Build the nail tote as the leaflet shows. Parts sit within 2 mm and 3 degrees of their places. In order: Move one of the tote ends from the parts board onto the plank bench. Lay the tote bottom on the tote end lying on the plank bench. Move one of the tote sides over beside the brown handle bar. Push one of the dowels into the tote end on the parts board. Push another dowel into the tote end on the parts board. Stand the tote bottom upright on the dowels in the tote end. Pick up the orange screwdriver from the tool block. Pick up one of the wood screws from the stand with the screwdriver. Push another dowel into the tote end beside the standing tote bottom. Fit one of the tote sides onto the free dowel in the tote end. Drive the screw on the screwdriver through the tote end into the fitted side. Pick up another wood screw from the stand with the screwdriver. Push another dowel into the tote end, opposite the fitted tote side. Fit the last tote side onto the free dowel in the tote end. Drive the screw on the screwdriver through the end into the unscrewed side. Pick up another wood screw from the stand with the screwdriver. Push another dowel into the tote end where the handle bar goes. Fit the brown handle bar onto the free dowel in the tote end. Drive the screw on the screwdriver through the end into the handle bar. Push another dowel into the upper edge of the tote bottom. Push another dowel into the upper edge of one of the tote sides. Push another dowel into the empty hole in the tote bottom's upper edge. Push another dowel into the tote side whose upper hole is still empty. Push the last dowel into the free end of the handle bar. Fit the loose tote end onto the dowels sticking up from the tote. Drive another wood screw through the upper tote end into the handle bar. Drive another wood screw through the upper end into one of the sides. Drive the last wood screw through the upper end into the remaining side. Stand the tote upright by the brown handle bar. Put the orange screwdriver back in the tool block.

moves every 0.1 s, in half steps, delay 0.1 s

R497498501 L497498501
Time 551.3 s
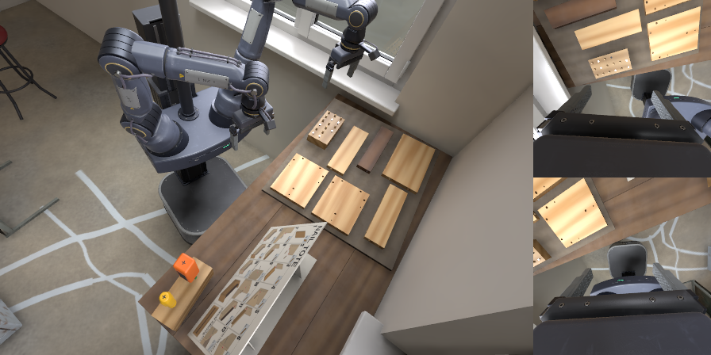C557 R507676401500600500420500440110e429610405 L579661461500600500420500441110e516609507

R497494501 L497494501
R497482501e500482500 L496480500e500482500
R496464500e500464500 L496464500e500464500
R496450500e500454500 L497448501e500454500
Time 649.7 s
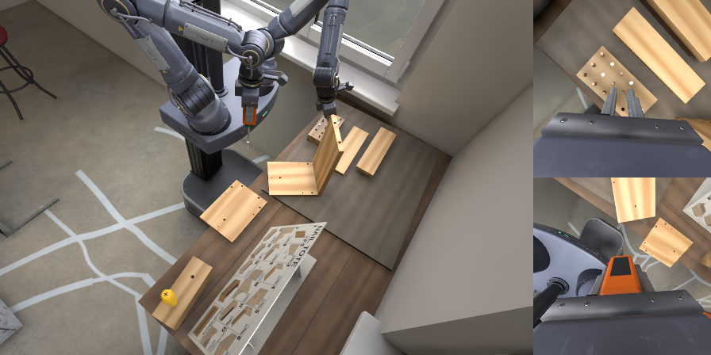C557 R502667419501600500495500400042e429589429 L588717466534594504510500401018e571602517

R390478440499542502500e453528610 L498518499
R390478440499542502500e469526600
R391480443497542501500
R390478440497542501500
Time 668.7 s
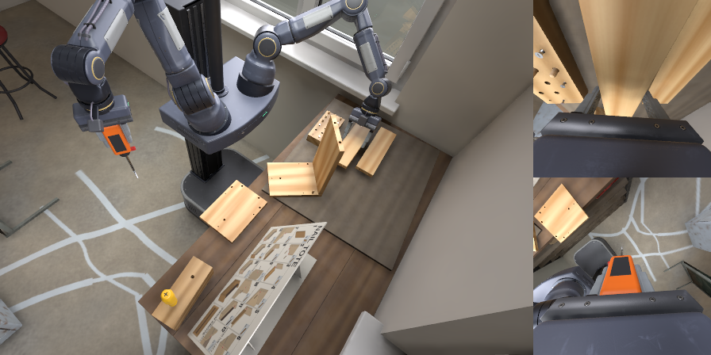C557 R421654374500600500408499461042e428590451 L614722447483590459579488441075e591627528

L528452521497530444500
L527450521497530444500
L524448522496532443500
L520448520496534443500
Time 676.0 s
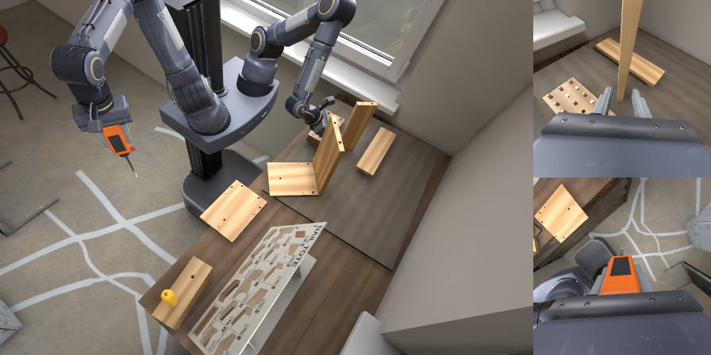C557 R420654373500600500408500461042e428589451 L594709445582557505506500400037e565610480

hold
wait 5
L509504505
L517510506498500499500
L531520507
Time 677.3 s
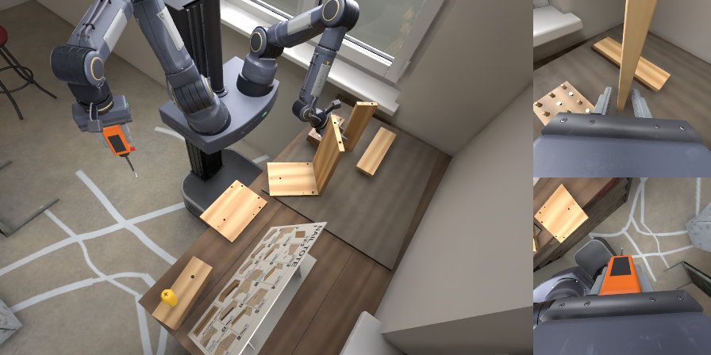C557 R420654373500600500408500461042e428589451 L602714446582557505506500400037e569614480

L518512503
L508506503
hold
hold
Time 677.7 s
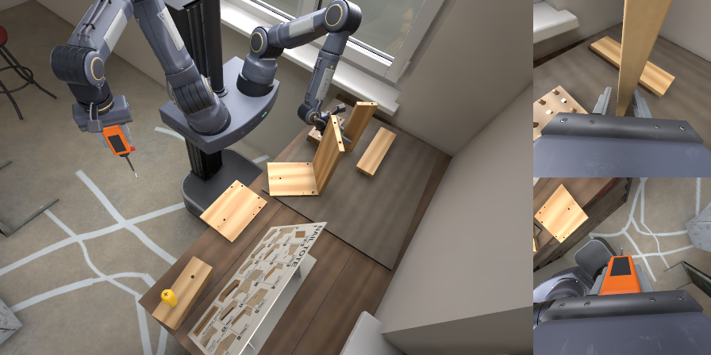C557 R420654373500600500408500461042e428589451 L606718446582557505506500400037e572616479

L499498502500500500464
hold
hold
hold
hold
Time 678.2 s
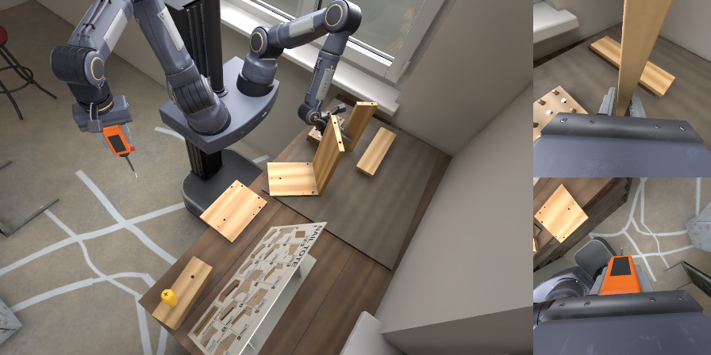C557 R420654373500600500408500461042e428589451 L606718446582557505506500400024e572616479

hold
hold
hold
L499488502
L499472504
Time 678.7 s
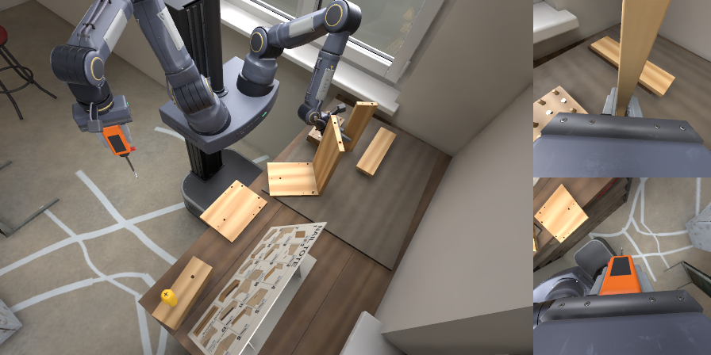C557 R420654373500600500408500461042e428589451 L606718446582557505506500400016e572616479

L498450506496500499500
L497428509493500495500
L488410515487498489500
L472402519481498482500
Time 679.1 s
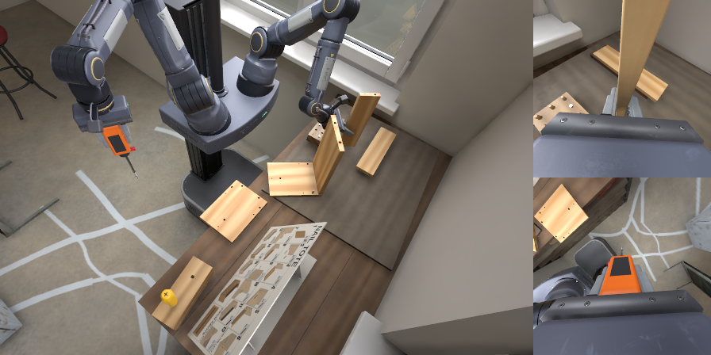C557 R420654373500600500408500461042e428589451 L606706447583556503506497400016e569610485

L443414515482500485500
L416434507491500490500
L394462493501498498500
L384488478509498505500e465500455
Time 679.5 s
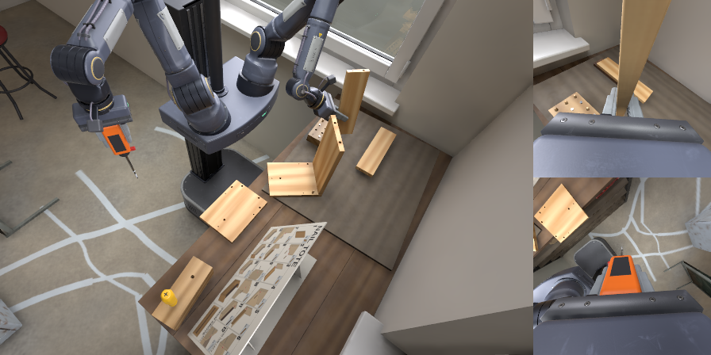C557 R420654374500600500408500461042e428589451 L593690449587548498506486401016e560599493

L382506467514500509500
L380512460515500510500
L384516451515500512500
L392518441513500511500
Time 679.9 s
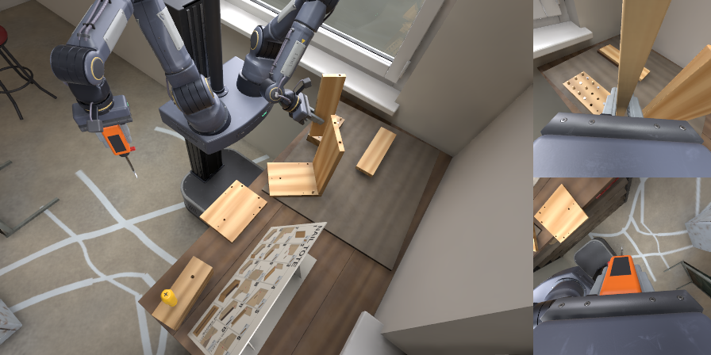C557 R420654373500600500408500461042e428589451 L569691441584553503507495400016e552600482

L406516425509500510500
L423512409e461544426
L453508397499502504500
L483508389496502500500
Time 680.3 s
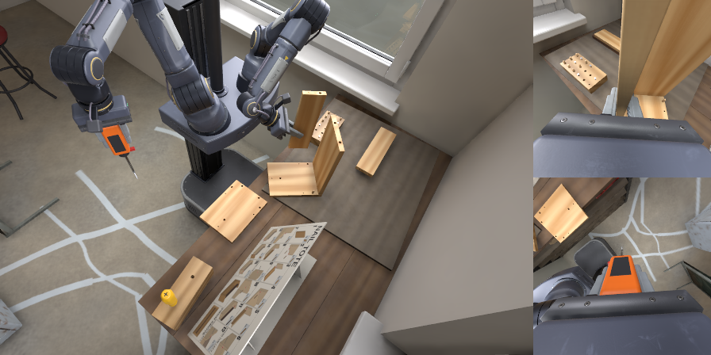C557 R420654373500600500408500461042e428589452 L552694427581558507507501400016e543607466

L510510380494502498500
L527516382495500496500
L536524392
L539530406500500500500e497568452
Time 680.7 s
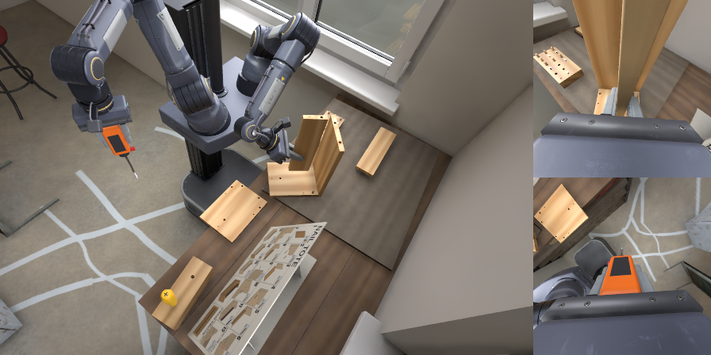C557 R420654373500600500408500461042e428590452 L552696403582558505507499400016e538618455

L541534436
L540534466
L532528488499502497500
L522518499
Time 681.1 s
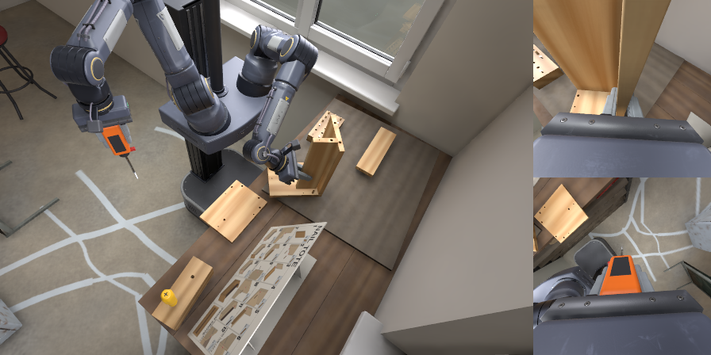C557 R420654373500600500408500461042e428589452 L560704388581558506508500400016e538629447

L509508503
L503502503500500500500
hold
hold
L503502503
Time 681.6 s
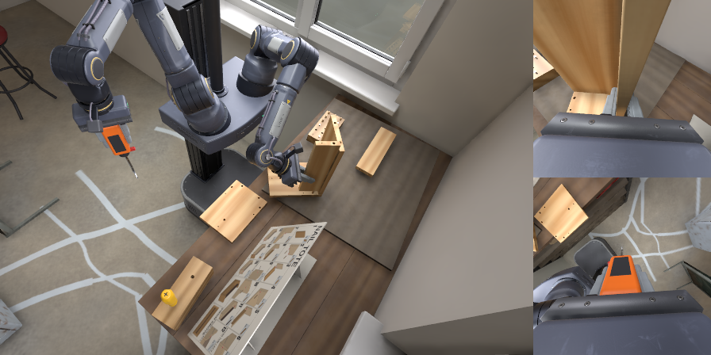C557 R420654373500600500408500461042e428589452 L562706388582557506507500400016e539631446

L507504505
L507508505
L505508504
L501508503
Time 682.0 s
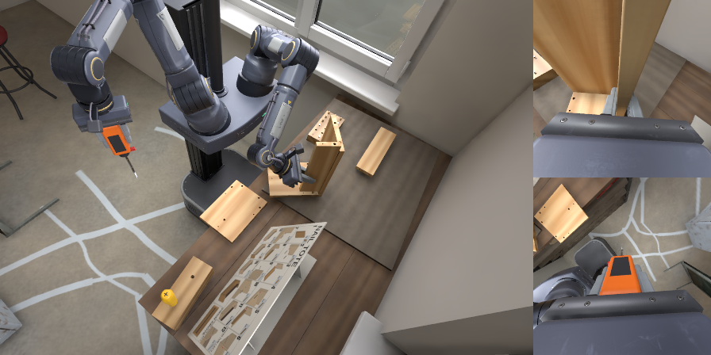C557 R420654373500600500408500461042e428589452 L563708388582557506507500400016e540631446

L499504502
hold
hold
hold
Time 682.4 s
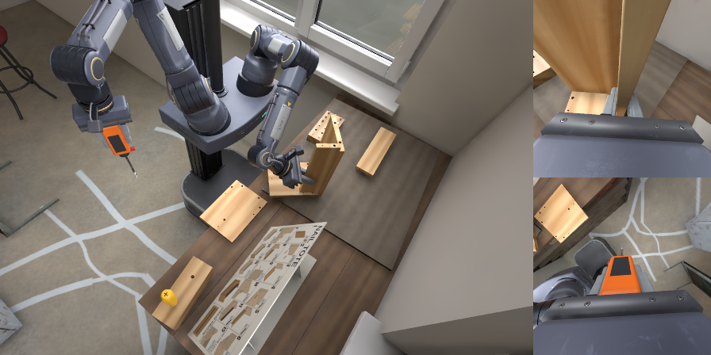C557 R420654373500600500408500461042e428589452 L563709388582557506507500400016e540632446

L501506503
L501512503
L499518504
L500524504
L501530503
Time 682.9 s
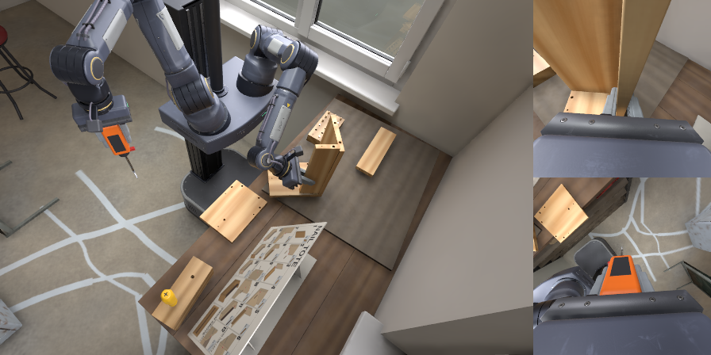C557 R420654373500600500408500461042e428589452 L563711388582557506507500400016e539633445

L501534503
L501538503
L501542503
hold
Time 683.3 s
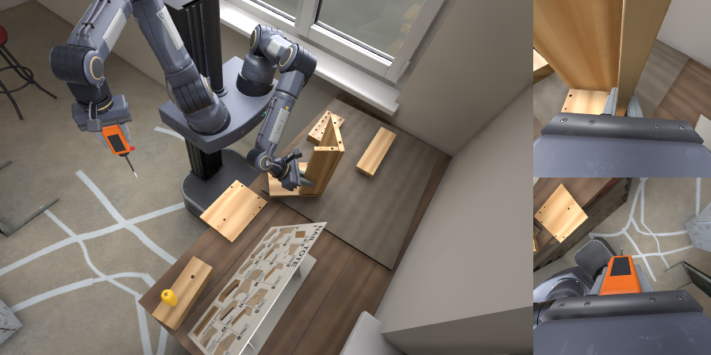C557 R420654374500600500408500461042e428589452 L563713388582556506507500400016e539635444

hold
L500526504
L500516504
L500508504e509500503
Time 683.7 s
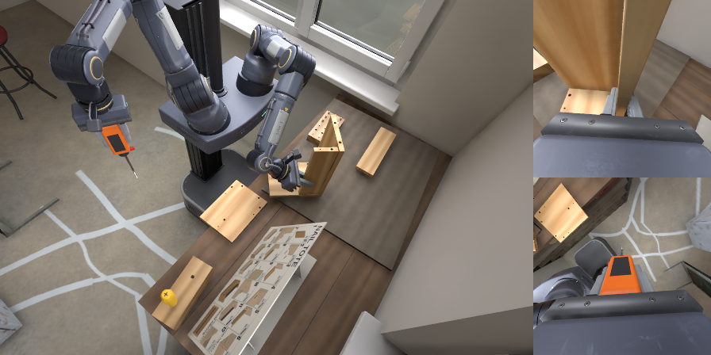C557 R420654374500600500408500461042e428589451 L563714388583556506508499400016e538636444

L500500504e511500504
L500498504e506498502
hold
hold
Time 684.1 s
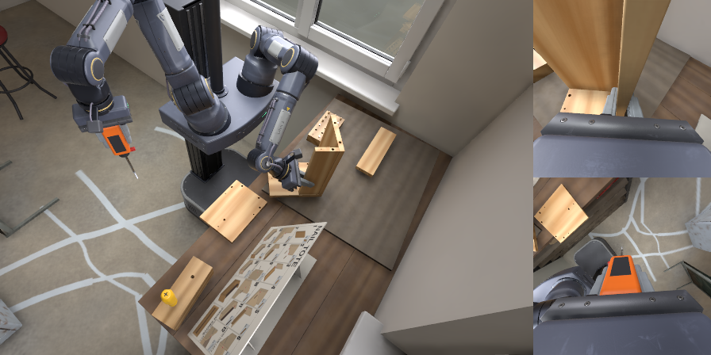C557 R420654373500600500408500461042e428590452 L563714388582557506507500400016e540635445

hold
hold
hold
hold
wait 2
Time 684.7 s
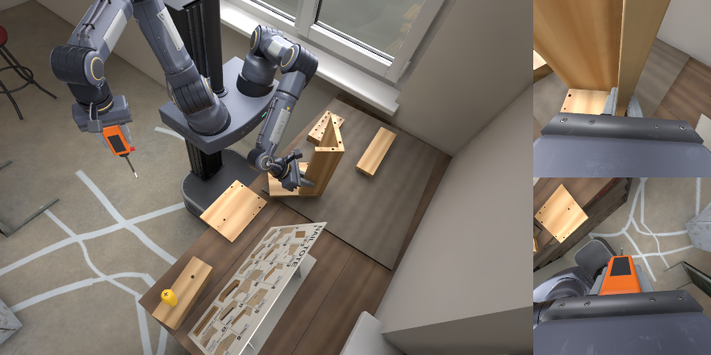C557 R420654373500600500408500461042e428590452 L563714388582557505507500400016e540635445

hold
hold
hold
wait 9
L492496499500498506500
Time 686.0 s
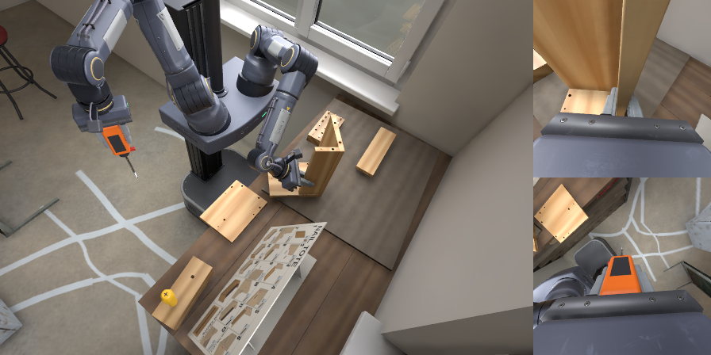C557 R420654373500600500408500461042e428590452 L563714388582557505507500400016e540635445

L483492494497494514500
L467486486495490524500
L454482481494486532500
L444482479492482538500
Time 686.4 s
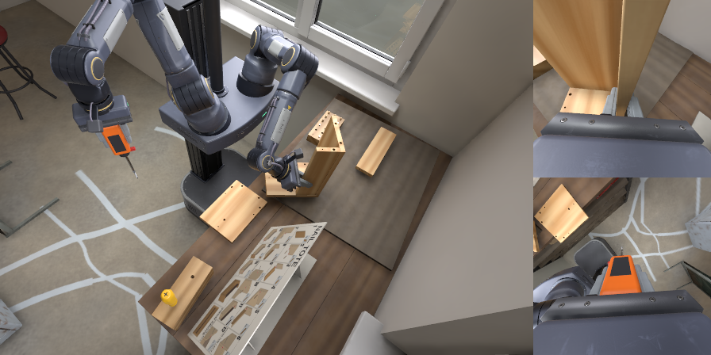C557 R420654373500600500408500461042e428590452 L561713387579561507510500400016e540635445

L439484480489480541500
L437486481487480540500
L440490484485480539500
L459494491485484539500
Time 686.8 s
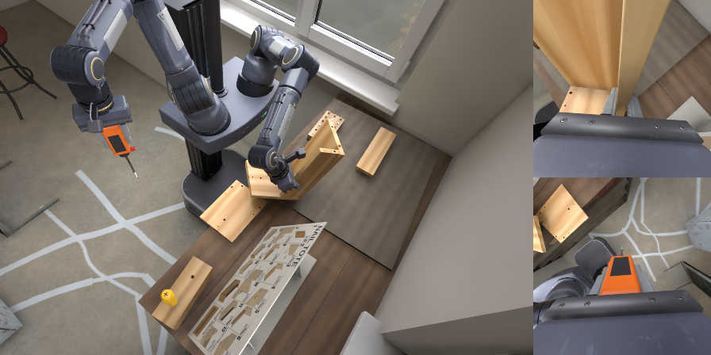C557 R420654373500600500408500461042e428590452 L548710382555583513524500403016e541635445

L480498497483488541500e556496521
L504502506483492541500
L522504510482494542500
L533506514482498542500
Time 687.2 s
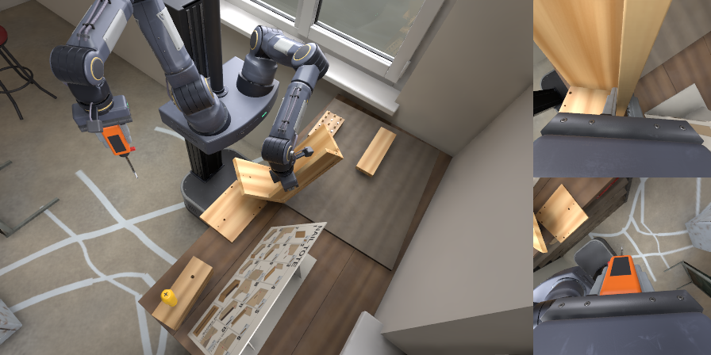C557 R420654373500600500408500461042e428590452 L543710381528596509532500405016e550635449

L539510515481498540500
L537514516484498539500
L537516516485498539500
L533518514486498538500e572546548
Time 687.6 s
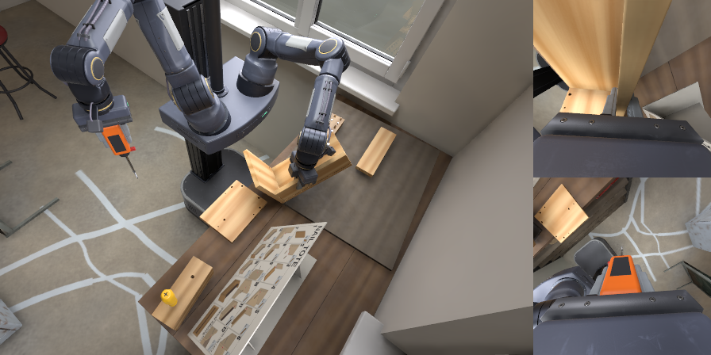C557 R420654373500600500408500461042e428590452 L550712384497600497533499406016e570637460

L531522514486500538500
L531526514485500539500
L527528512486498538500
L524526511488498532500
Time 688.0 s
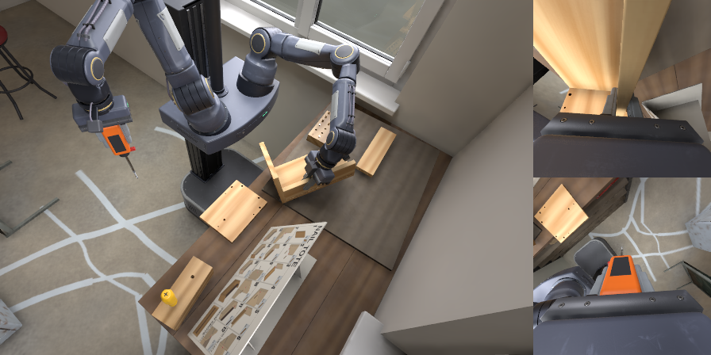C557 R420654373500600500408500461042e428590452 L557717386467594487533499406016e584648471

L518524509491500524500
L511516506493500514500
L507510505495500507500
L503504503499500502500
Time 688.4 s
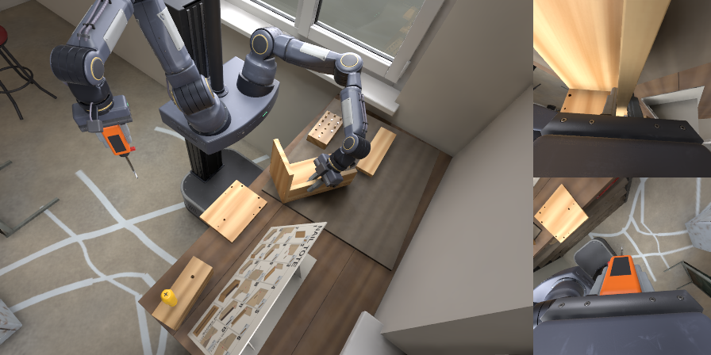C557 R420654373500600500408500461042e428590452 L561722387448583480534499406016e590659476

hold
hold
hold
R512510502508506496500
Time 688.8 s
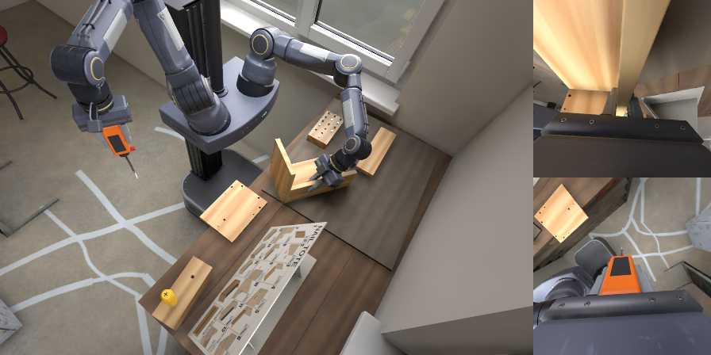C557 R420654373500600500408500461042e428589452 L561723388447582480534499406016e590661477

R525526501518514492500
R545546500531524486500
R558560498541534481500
R565568496546538479500
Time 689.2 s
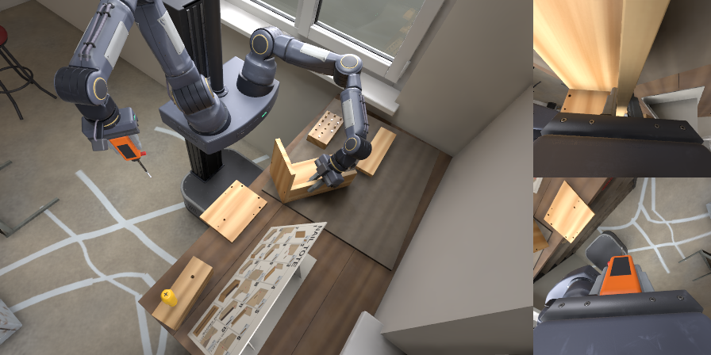C557 R426660373506599512405509471042e430588443 L561723388447582480534499406016e590661476

R570572496549540478500
R570568496549538478500
R572568497549540478500
R571568492549540478500
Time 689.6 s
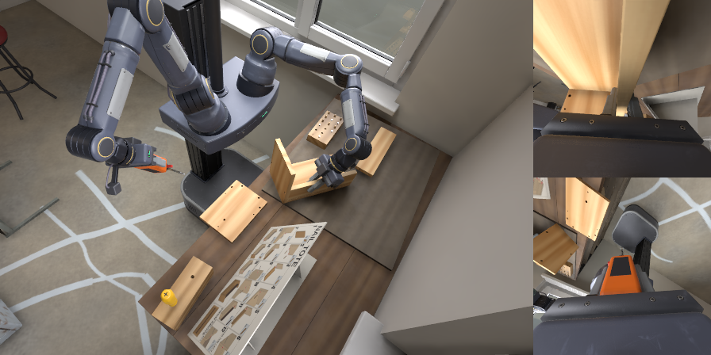C557 R440675372528587540404528504042e440588417 L561723388447582480534499406016e590661477

R571568492549540478500
R572568490549540478500
R572566490549540478500
R571562488549540478500
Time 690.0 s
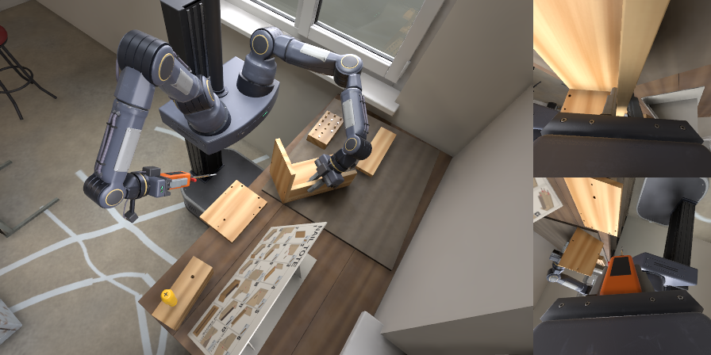C557 R456691369557560556418534546042e448600390 L561723388447582480534499406016e590660477

R569564485549540478500
R569562485549538478500
R570564483549540478500e490606428
R571564481549540478500e468604443
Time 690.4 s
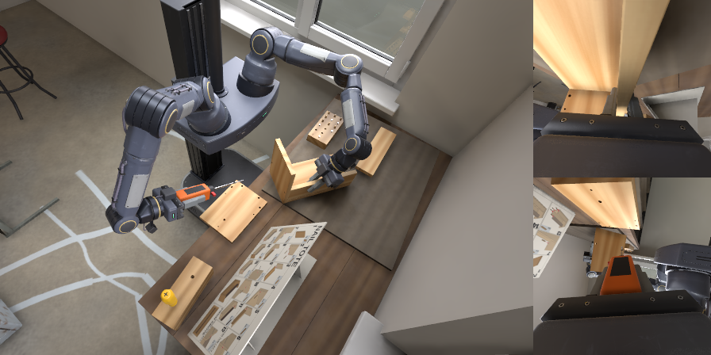C557 R471705366579529553440523577042e450619370 L561723388447582480534499406016e590660477

R568562483546538479500e450600458
R564548488537532482500e464580472
R562532495526524486500
R557514506515512493500
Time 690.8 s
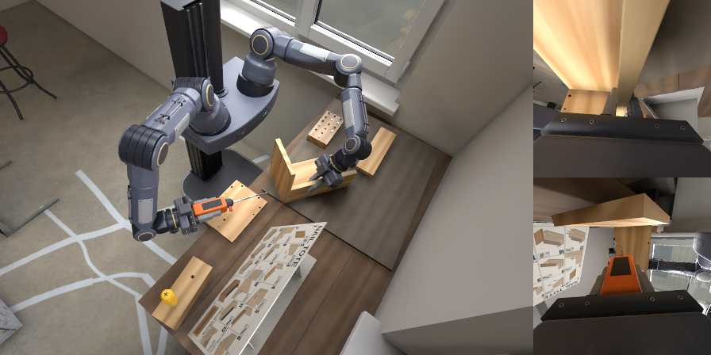C557 R484717362593503536464504593042e443639361 L561723388447582480534499406016e590660477

R554504516
R541496517500500500500
R527496512
R514496507
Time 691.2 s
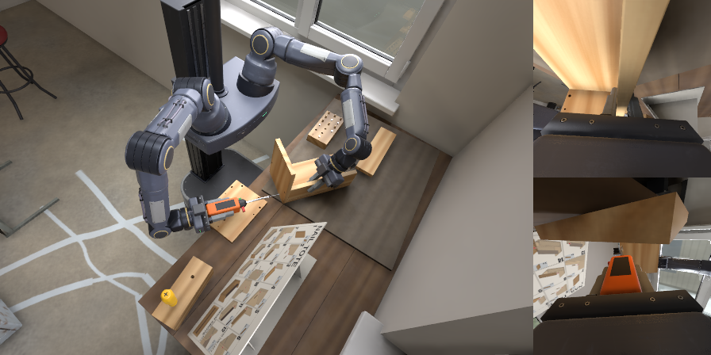C557 R494719364594500533467500594042e446642359 L561723388447582480534499406016e590660477

hold
R499496504
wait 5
R500496504
hold
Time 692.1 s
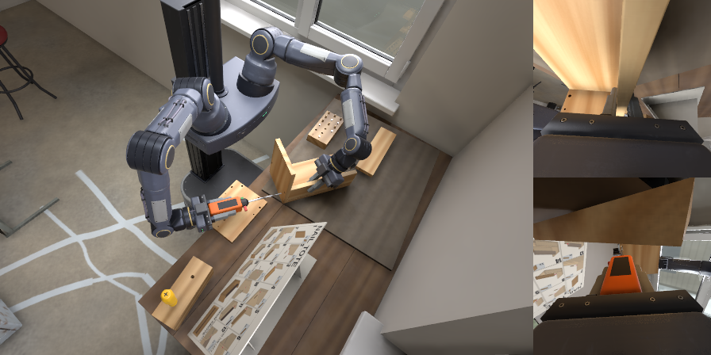C557 R496719365594500533467500594042e447642359 L561723388447582480534499406016e590660477

hold
hold
hold
hold
R504496501
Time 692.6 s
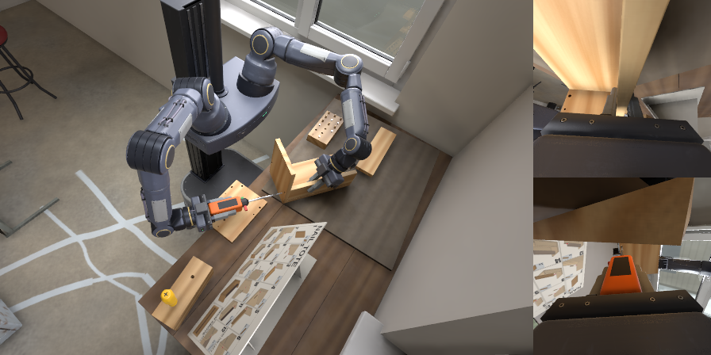C557 R496719365594500533467500594042e447642359 L561723388447582480534499406016e590660477

R508496501
R511496504
R511496506
R511496506
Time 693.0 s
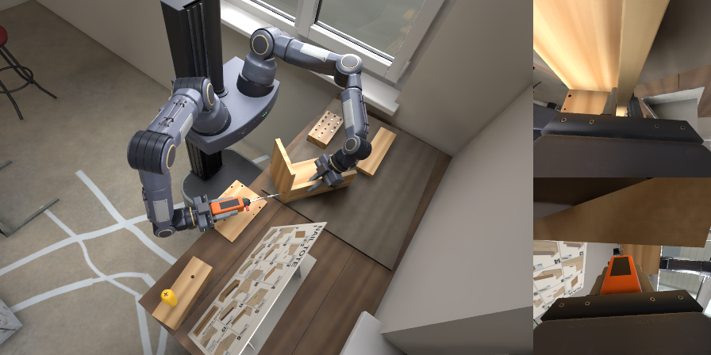C557 R497719365594500533467500594042e447641359 L561723388447583480534499406016e590660477

R511496506
R512498507
R510498508
R510498508
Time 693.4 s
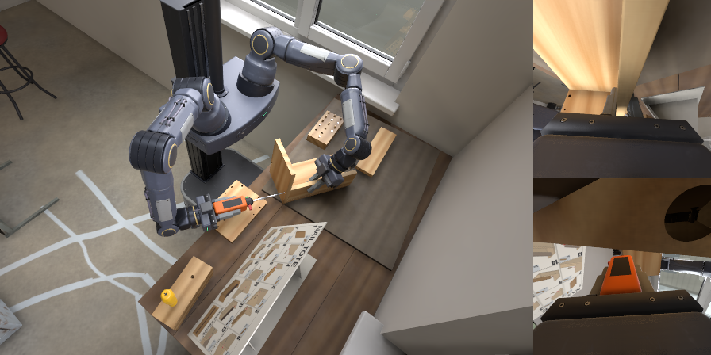C557 R500719366594500533467500594042e448641359 L561723388447583480534499406016e590660477

R511498506
R511498506
R510498508
R510498508
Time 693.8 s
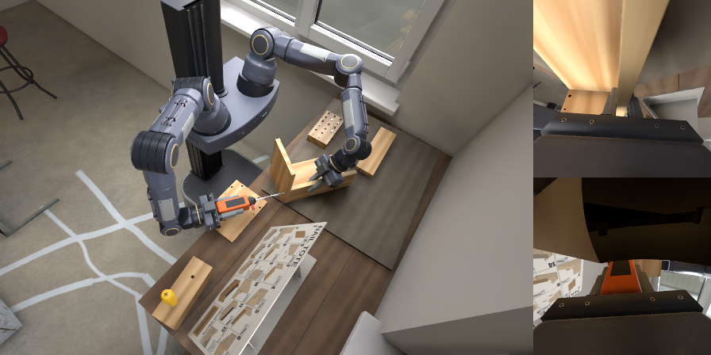C557 R502719366594500533467500594042e449641359 L561723388447583480534499406016e590660477

R509498505
hold
R499496502 L499498502500500496500
hold
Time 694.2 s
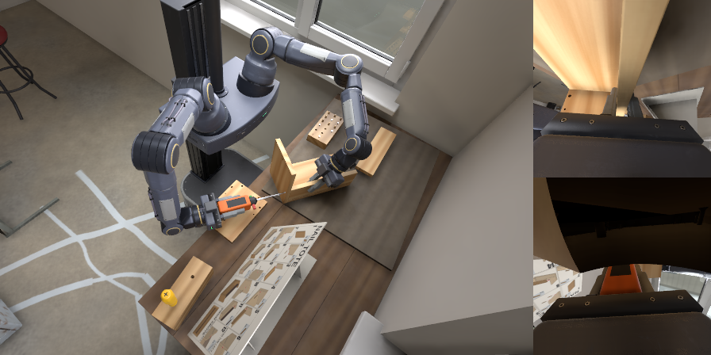C557 R503719367594500533467500594042e450641359 L562723388447583480534499406016e590660477

hold
L499498504501500498500
hold
hold
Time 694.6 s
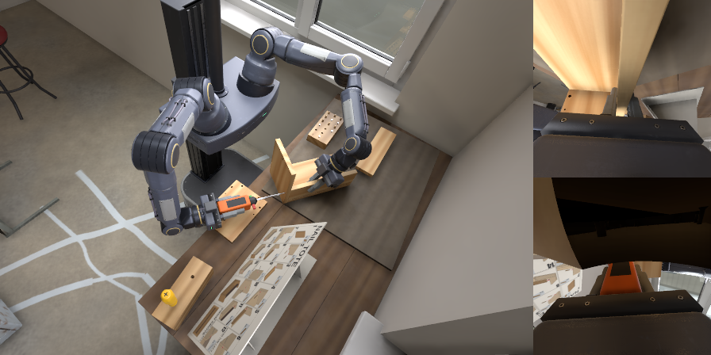C557 R503719367594500533467500594042e450641359 L561723388448583480534499406016e590660477

hold
R502496505
R508496507
R514496507
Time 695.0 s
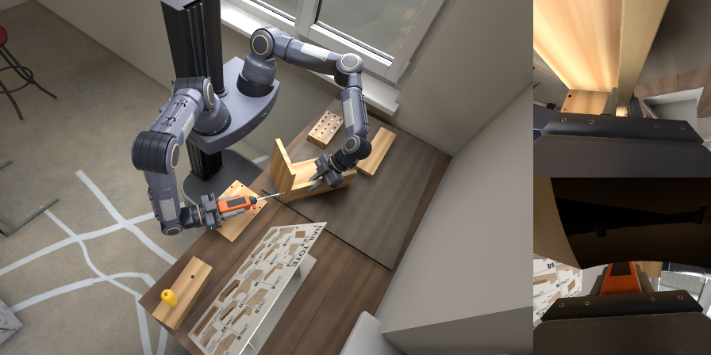C557 R503719367594500533467500594042e450641359 L561723388448583480534499406016e590660477

R518496509
R522496510
R523496513
R525496513
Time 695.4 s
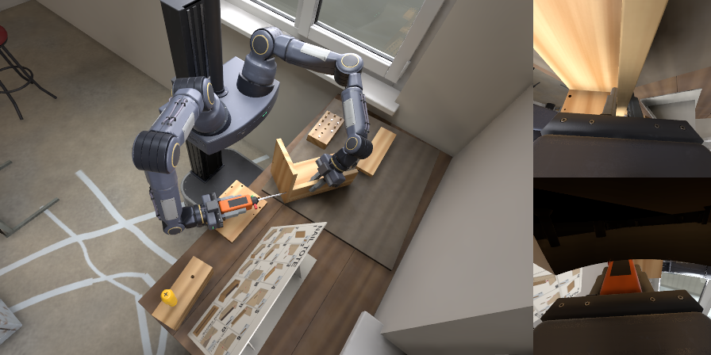C557 R504719367595501533467500595042e450641359 L563723388448583480535499406016e591660477

R525496513
R525496513
R527496514
R527496514
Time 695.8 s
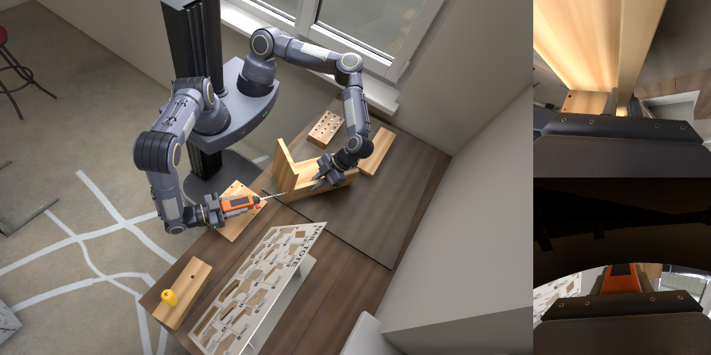C557 R505719367595500532468500595042e451641359 L564723388449583480535499406016e591660478

R529496515
R527496514
R529496515 L476498495
R529496515
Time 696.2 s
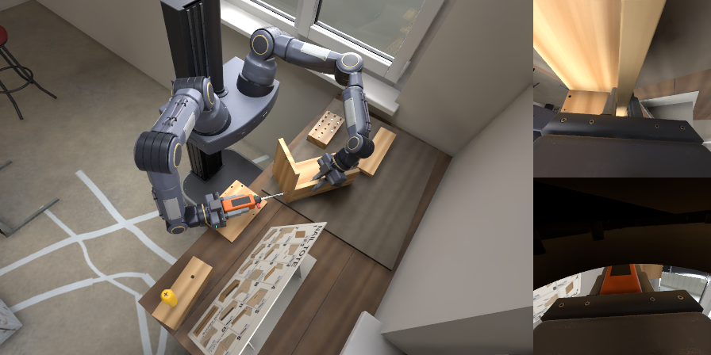C557 R506719368595500532468501595042e451641359 L564723389449584480535499407016e591659478

R529496515
R528496517
R528496517
R529496515
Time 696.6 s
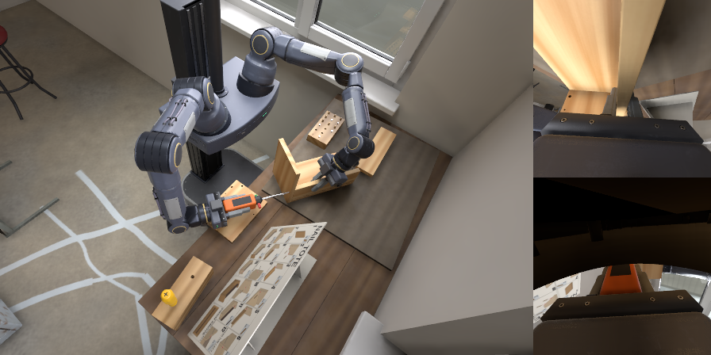C557 R507719368595500532468501595042e452641359 L565723389449584480536500407016e591659478

R529496515
R530496516
hold
R528496517
